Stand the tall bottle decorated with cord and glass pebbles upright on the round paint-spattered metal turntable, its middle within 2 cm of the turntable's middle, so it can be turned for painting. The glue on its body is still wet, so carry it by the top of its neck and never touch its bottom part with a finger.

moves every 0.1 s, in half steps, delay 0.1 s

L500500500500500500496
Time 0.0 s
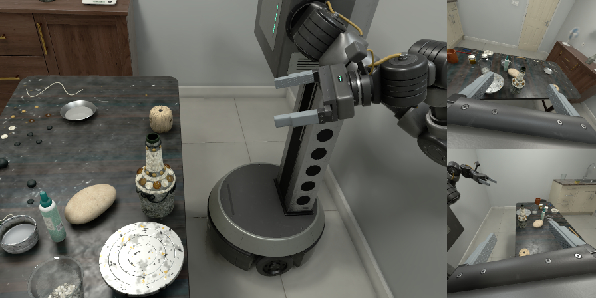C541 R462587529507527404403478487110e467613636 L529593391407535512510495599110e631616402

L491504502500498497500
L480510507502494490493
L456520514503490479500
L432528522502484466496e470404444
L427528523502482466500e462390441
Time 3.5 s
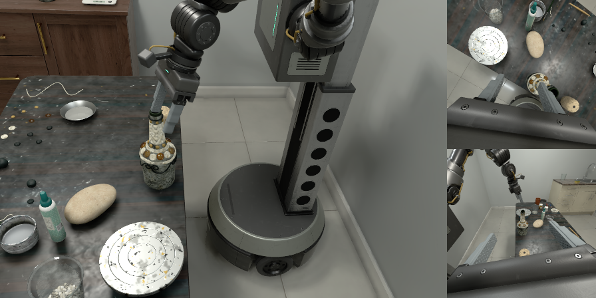C541 R462587529507528404403478487110e467613636 L473621407469594485456500590071e545527396

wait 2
L500500503
L499502514500502500500
L495504531500506500500e483504502
L492506558500510497500e467506505
L489510581500514497500e451510508
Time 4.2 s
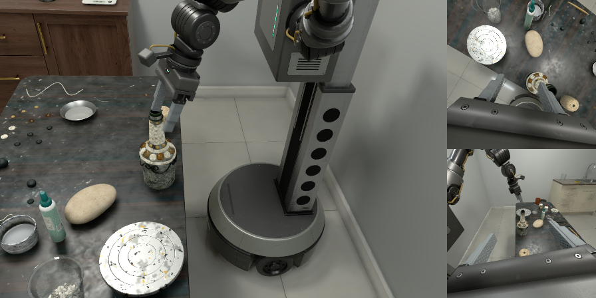C541 R462587528507528404403478487110e467613636 L473621410469594485457500590071e544527397

L486522597500518497500e434518510
L481532594500518500500e425524512
L477554565500516500500e423540503
L474572531e429558488
L474576504503504500500
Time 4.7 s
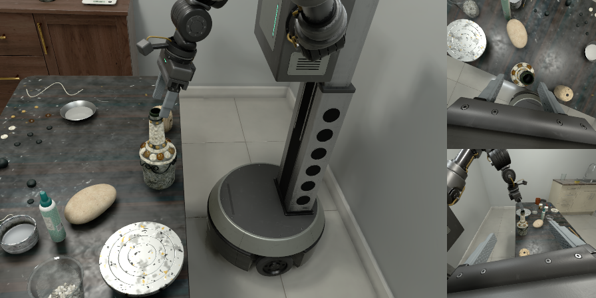C541 R462587529507527404403478487110e467613636 L469627429468594489469501595071e529531399

L478566496
L485546495
L492528497
hold
hold
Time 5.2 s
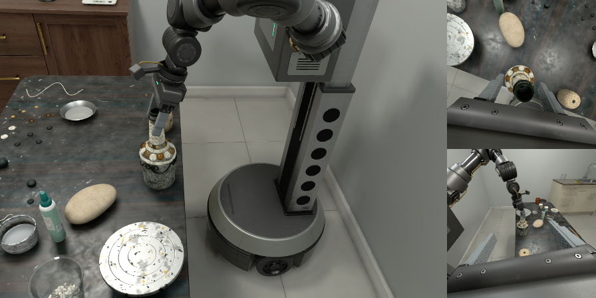C541 R462587528507528404403478487110e467613636 L464641429468594490470500596071e519542397

hold
L500500500500500500460
L500500500500500500460
L498500501500500500460
L500500500500500500460
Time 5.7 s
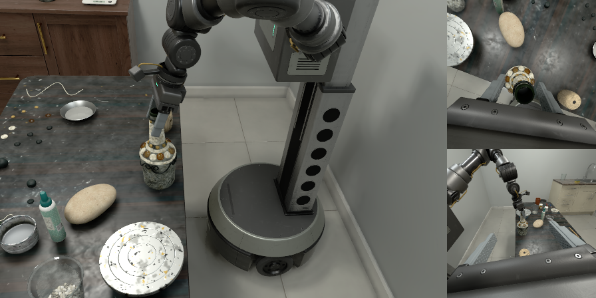C541 R462587529507528404403478487110e467613636 L464641429468594490470500596058e519542397

L500500500500500500460
L502500499500500500490
L502498499500500500490
L502490499500500500490
L500480500
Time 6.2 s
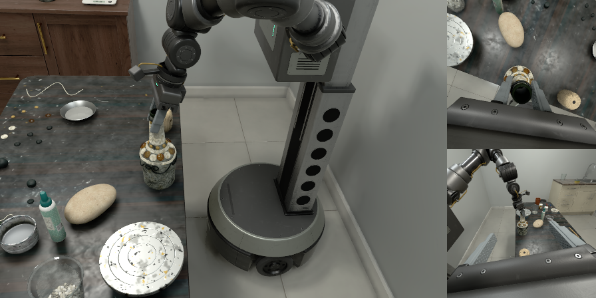C541 R462587529507527404403478487110e467613636 L464641429468594491470499596037e519542396

L498456501
L500436503
L503410503
L503402503
L501414502e536466508
